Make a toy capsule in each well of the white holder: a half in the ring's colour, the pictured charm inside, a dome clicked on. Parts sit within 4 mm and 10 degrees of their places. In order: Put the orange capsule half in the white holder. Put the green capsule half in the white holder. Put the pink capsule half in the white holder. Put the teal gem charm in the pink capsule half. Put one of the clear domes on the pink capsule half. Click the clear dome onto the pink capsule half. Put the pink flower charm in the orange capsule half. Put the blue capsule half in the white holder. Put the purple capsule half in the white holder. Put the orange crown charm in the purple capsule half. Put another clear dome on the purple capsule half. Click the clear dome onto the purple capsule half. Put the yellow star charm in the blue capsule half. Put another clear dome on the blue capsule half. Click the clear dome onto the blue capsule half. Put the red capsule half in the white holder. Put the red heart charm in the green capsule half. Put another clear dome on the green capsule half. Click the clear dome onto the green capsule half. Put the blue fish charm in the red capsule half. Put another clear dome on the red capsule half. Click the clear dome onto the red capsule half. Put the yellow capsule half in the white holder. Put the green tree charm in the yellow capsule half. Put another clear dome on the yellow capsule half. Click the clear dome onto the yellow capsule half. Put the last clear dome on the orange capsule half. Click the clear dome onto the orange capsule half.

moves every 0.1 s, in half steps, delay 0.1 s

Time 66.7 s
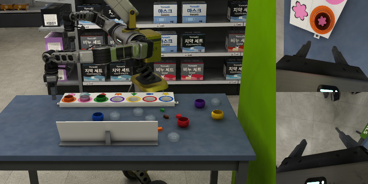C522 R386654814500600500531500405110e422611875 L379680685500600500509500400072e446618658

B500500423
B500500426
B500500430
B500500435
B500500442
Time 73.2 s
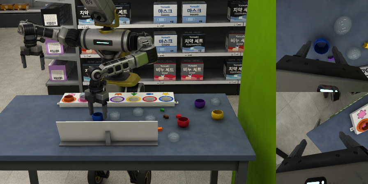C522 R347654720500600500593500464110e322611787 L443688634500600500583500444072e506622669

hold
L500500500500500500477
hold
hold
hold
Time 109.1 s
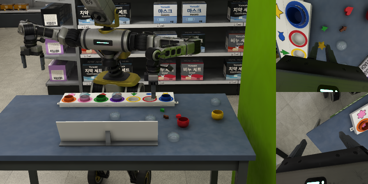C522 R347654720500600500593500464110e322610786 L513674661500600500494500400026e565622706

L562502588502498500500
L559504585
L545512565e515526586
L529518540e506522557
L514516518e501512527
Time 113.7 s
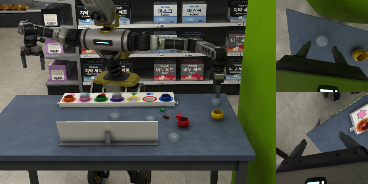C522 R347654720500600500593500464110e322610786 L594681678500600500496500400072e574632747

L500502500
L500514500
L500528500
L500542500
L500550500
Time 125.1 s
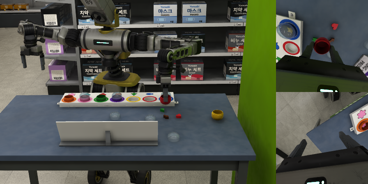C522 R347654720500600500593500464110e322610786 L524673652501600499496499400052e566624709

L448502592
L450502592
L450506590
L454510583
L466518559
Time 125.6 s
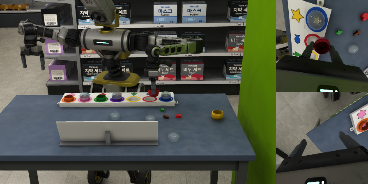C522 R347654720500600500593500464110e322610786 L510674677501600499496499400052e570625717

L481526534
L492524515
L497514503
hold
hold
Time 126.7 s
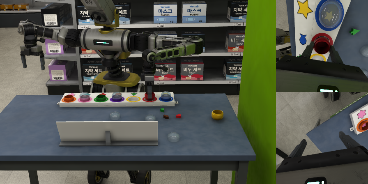C522 R347654720500600500593500464110e322610786 L507684684500600500496500400052e570626718

L500508500500500500515
L500504500
hold
hold
hold
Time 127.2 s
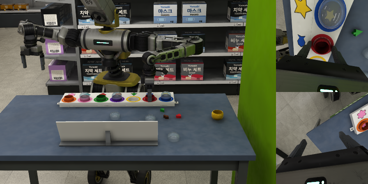C522 R347654720500600500593500464110e322610786 L507687684500600500496500400067e570626718

hold
L500482500
L503462497
L516448479500502500500
L534444457500504500500
L551460437500504500500
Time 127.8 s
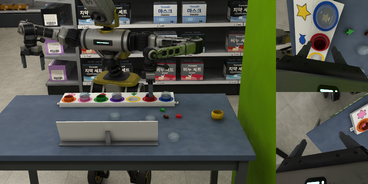C522 R347654720500600500593500464110e322610786 L509678680500600500495500400067e571625718

L563482423500506500470
L568496418
L568500418500504500500
L566502418498506500500
L566502418499506498500
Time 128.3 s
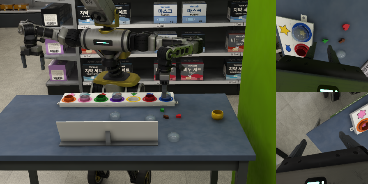C522 R347654720500600500593500464110e322610786 L527674659499600501491501400037e570625717

L569508423499504498500
L567516431498504500500
L543526451498504500500
L516532471
L501526488
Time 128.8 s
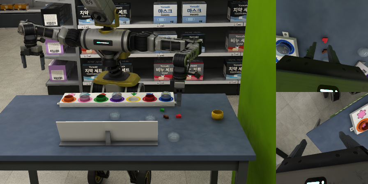C522 R348654720500600500593500464110e322610786 L541678642499600501487500401037e567625710

L497514497
L498506500
hold
hold
hold
L499512496
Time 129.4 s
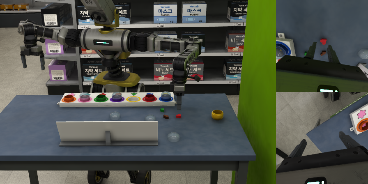C522 R347654720500600500593500464110e322610786 L541681641500600500487500401037e566625709

L502524492
L502538492
L501544496500498500500
L500536500
L500522500
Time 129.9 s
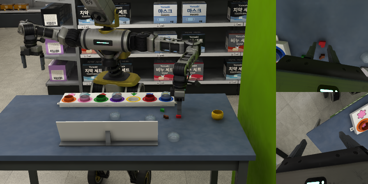C522 R347654720500600500593500464110e322610786 L541688640500600500487500401037e566626707

L500512500
L500506500
hold
hold
L500500500500500500482
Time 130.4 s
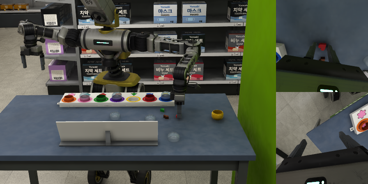C522 R347654720500600500593500464110e322610786 L541692640500600500487500401037e565627707

hold
hold
hold
L500496500
L500482500
L500464500500496500500
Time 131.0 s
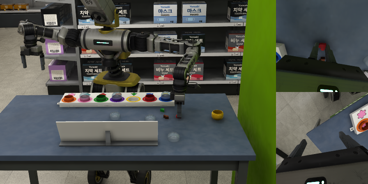C522 R347654720500600500593500464110e322610786 L541691640500600500487500401023e565627707

L495448503500484500500
L488442505500470500500
L475444510500464500500
L463452517502462500500
Re500502500 L453464523502462500500e499488498
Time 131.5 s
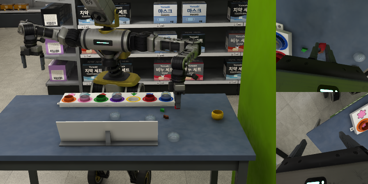C522 R347654720500600500593500464110e322610786 L538678641500600500507500400023e566625708

L447472523500464500500
L442480524500464500500
L439488528502462500500
L439494528502462500500
L439496528500462500500
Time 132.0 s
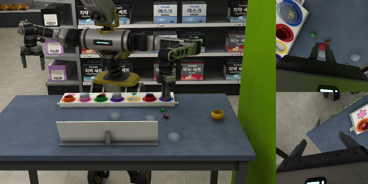C522 R347654720500600500593500464110e322611786 L524671648500600500541500409023e565623706

L439498528500462500500
L438500525500462500500
L440502526500462500500
L439500528501462502500
L439500528501462502500
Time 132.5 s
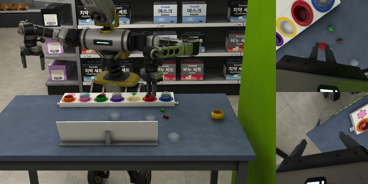C522 R347654720500600500593500464110e322611786 L507671655501600500570499429023e562623701

L439500528500462500500e476488471
L437500527500462500500
L439500528500462500500
L439500528500462500500
L440500526500462502500
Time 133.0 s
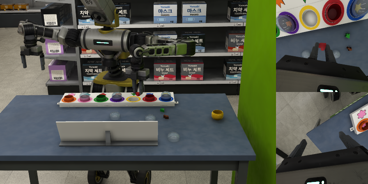C522 R347654720500600500593500464110e322611786 L490671663500600500591500458023e555621693

L439500528500464502500
L439500528502464500500
L439500528502462500500
L440500526500462500500e453488465
L440500526500462500500e449488466
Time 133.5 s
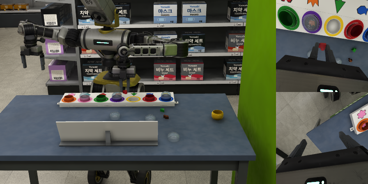C522 R347654720500600500593500464110e322611786 L473671671500600500600500492023e544620683

L437500527500462502500e444486469
L437500527500462502500
L439498528500462500500
L439500528500462500500
L442502526500462500500
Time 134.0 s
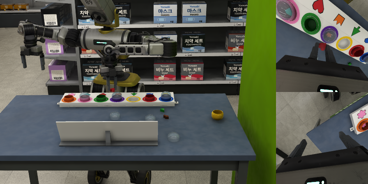C522 R347654720500600500593500464110e322611786 L457670679500600500596500528023e529616675

L444510525500462502500
L448518524500464502500
L463524517500472500500
L479526509500480500500
L493522502500488500500
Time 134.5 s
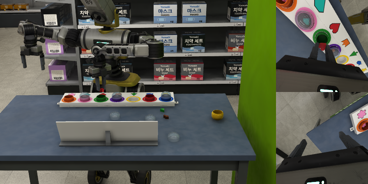C522 R347654720500600500593500464110e322611786 L443674685500600500582500557023e513617670

L500514500
hold
hold
hold
L500512502
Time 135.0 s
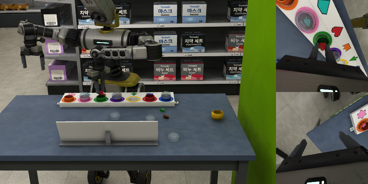C522 R347654720500600500593500464110e322611786 L442677686500600500579500562023e512618670

L498524501
L498524501
L500518500
L502512500
L500508498500500502512
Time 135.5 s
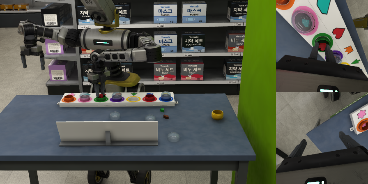C522 R347654720500600500593500464110e322611786 L441682686500600500579500562023e511621670

hold
L500500500
hold
L500500500500500500523
L500500500
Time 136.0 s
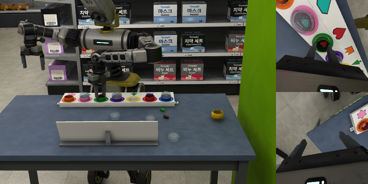C522 R347654720500600500593500464110e322611786 L441683686499600499579501562049e512621670

hold
hold
L500500500500500500514
hold
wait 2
L500496500500500500460
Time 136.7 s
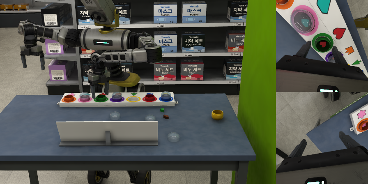C522 R347654720500600500593500464110e322611786 L441683686499600499579501562072e512621670

L500494500500500500460
L500496500500500500460
L500500500500500500469
L500500500
L500502500
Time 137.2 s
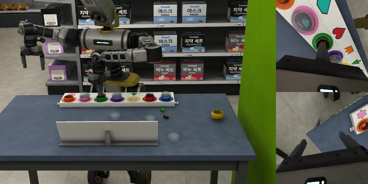C522 R347654720500600500593500464110e322611786 L441682686499600499579501562000e512621670

L503512503
L507522504e504502501
L508526502e504504501
L504524501
L500518500
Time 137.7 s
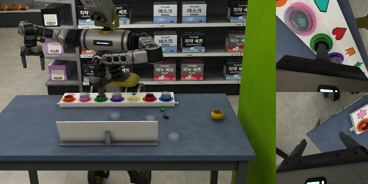C522 R347654720500600500593500464110e322611786 L443687686499600499579501562000e512622670

L500510500
L498502500500504500500
L496502499500508498500
L496502499500510498500
L496500499500510500500
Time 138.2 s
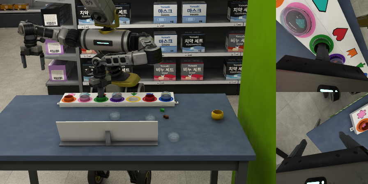C522 R347654720500600500593500464110e322611786 L442688686500600500581500559000e512623670

L498484500
L498466500
L500466500500502500500
L502476500
L502486499
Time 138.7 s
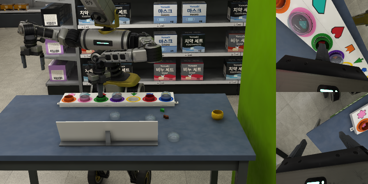C522 R347654720500600500593500464110e322611786 L442683686500600500583500555000e512621670

L500494500500500500540
L500498500500500500540
L500498500500500500540
L500500500500500500511
hold
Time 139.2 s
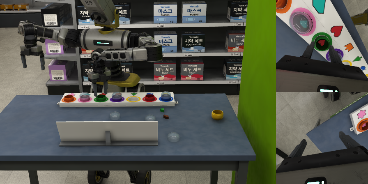C522 R347654720500600500593500464110e322611786 L442681686500600500584500555050e512620670

hold
L500484500
L503466497500502500500
L512458478500512500500
L521460460500526500500
L528472445500534500500
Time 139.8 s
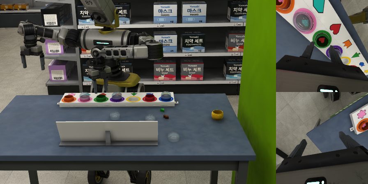C522 R347654720500600500593500464110e322611786 L443675684500600500586500552050e514617670

L531484436500534500523
L534494432500534500500
L534500432500536500500
L534502432500536500500e525498508
L534502432500536500500e521498507
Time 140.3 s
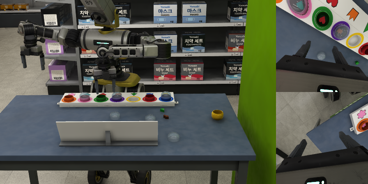C522 R347654720500600500593500464110e322611786 L451671667499600500598501522073e524618673

L535502435498536500500
L535508437498536500500
L531522442500536500500
L529534452500534500500
L519538466498526500500
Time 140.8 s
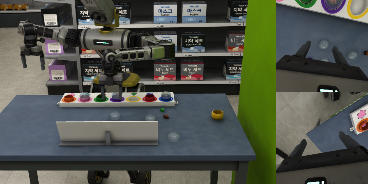C522 R347654720500600500593500464110e322611786 L460673649499600501599501488073e528619674

L507532479498516500500
L501522490
L499512496500502500500
hold
hold
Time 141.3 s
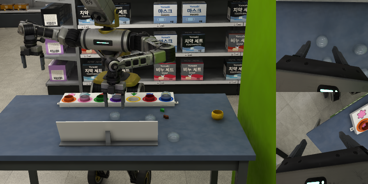C522 R347654720500600500593500464110e322611786 L463681644500600500597500474073e529623674

hold
L499504498500514500500
L499508496500530500500
L499516496500536500500
L499524498500536500500
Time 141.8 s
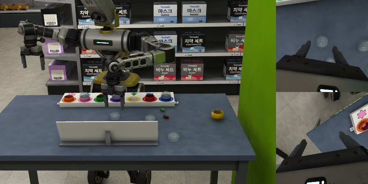C522 R347654720500600500593500464110e322611786 L463682643500600500592500460073e528624674

L499534498500530500500
L500540498500524500500
L500538500500514500500e500506500
L500530500e498504500
L500518500
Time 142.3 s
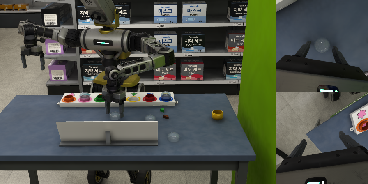C522 R347654720500600500593500464110e322611786 L463691643500600501581501441073e527627674

L500510500
L500504500
hold
L500500500500500500476
hold
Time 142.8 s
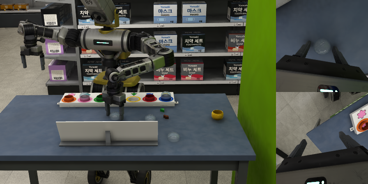C522 R347654720500600500593500464110e322611786 L463693643500600500581500442068e527628674

hold
hold
L500496500
L500480500
L500462502500504500500
L496448509500516500500
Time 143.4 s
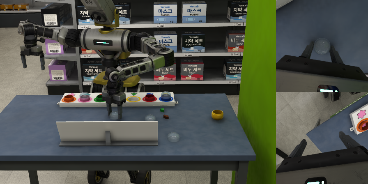C522 R347654720500600500593500464110e322611786 L463692643500600501581501442053e527627674

L492444516500530500500
L484450531500538500500
L478460544500538500500
L474472553500538500500
L471480557500538500500
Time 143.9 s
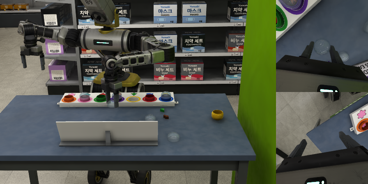C522 R347654720500600500593500464110e322611786 L460678649500600500563500422053e528622674

L470488560500538500500
L472494561500538500500e483488496
L472498561502538500500
L470500560502538500500
L471500559500538500500
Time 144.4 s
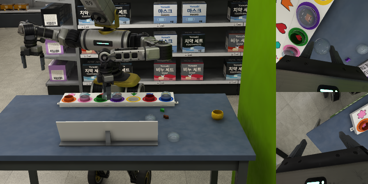C522 R347654720500600500593500464110e322611786 L452675666500600500530500405053e524620673

L470500560500538500500
L473502559500538500500
L474504555500536500500
L478512544502528500500
L484518529502520500500
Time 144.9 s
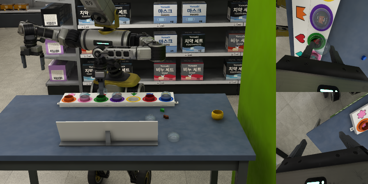C522 R347654720500600500593500464110e322611786 L444676682500600500495500400053e515620670

L492516515500512500500
L499510506
L500506500
L500502498
hold
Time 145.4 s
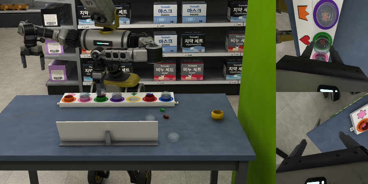C522 R347654720500600500593500464110e322611786 L442679686500600500485500401053e512622670

hold
L500510500
L500522500
L500522500
L500516500
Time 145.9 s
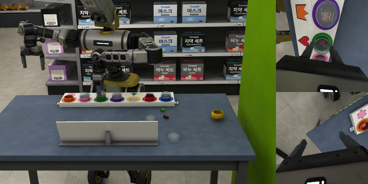C522 R347654720500600500593500464110e322611786 L442682686500600500485500401053e512623670

L500512500
L500506500500500500511
L500502500
hold
hold
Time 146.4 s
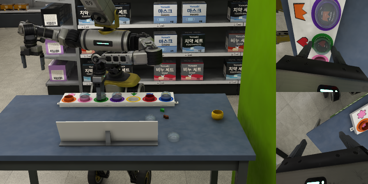C522 R347654720500600500593500464110e322611786 L442684686500600500485500401064e512624670

L500496500
L500478500
L500462500
L500462500
L500468500500500500460
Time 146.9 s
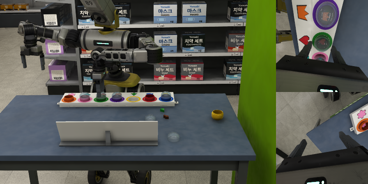C522 R347654720500600500593500464110e322611786 L442679686500600500485500401064e512622670

L500484500500500500460
L500500498500500500463
L500512498
L500518500
L500520502
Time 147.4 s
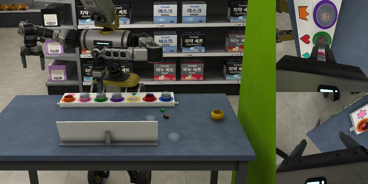C522 R347654720500600500593500464110e322611786 L442677686500600500485500401022e513621670

L500524502
L500530500
L500534500
L500536500
L502538500
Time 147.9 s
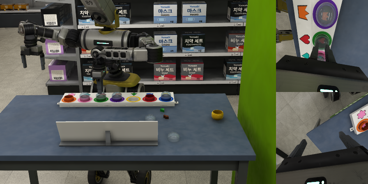C522 R348654720500600500593500464110e322611786 L442678686499600499485499401021e512622670

hold
hold
L500518502
L500498500
L499486489
L496478476500502500500
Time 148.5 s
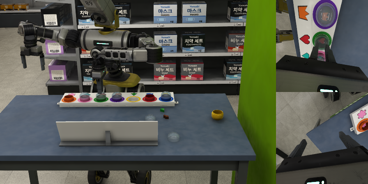C522 R347654720500600500593500464110e322612786 L442677686500600500485500401021e512622670

L493484455499516496500e492482500
L490492435498530493500
L488498427498536493500
L486500424498536493521
L486502424496536493500
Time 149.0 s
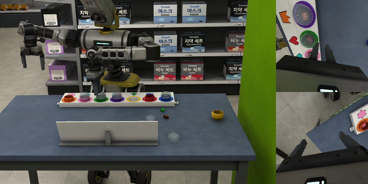C522 R347653720500600500593500464110e322611786 L439674670505600499464501407027e510619669

L488502425494538492500
L488500425494538492500
L486500424494538492500
L486500424493538494500e467490500
L486500424493538494500
